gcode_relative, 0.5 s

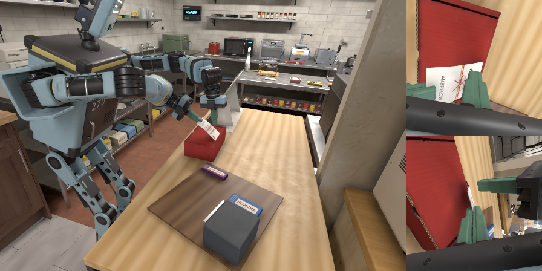R 553 29 151, 86 -11 -49, 49 -6 87, 0. L 622 47 146, 13 -1 -99, 98 -12 13, 0. Base. Camera 739 -871 559, -16 87 -47, 98 20 4

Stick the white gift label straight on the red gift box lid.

T1 G91 G1 X-18.9 Y2.3 Z-40.1 A-1.0 B-6.3 C0.1 S0.3
T2 G91 G1 X2.4 Y-21.3 Z-48.6
